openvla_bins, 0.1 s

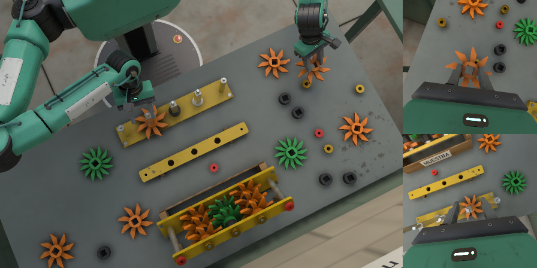R -181 -53 1196, 13 62 78, -96 27 -6, 52. L 383 -237 1318, 29 54 79, -81 57 -10, 40. Base. Camera 1367, 1 -17 -99

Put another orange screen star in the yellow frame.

121 146 126 127 128 128 133 113 134 119 128 127 127 1 128 128 128
